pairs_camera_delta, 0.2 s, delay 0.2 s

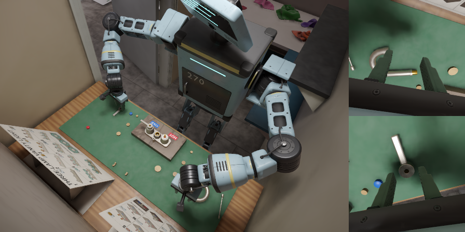R -318 -59 1255, -7 57 82, -75 -57 34, 41. L 38 330 894, -8 58 81, -84 -48 26, 50. Base. Camera 1058, 7 -58 -81

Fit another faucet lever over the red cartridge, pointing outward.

R: position x=+0 y=+7 z=+8 rotation rx=-0.8 ry=-0.2 rz=+0.1 | L: position x=+0 y=+0 z=+0 | base forward=+0 left=+0 turn_left=+0.0
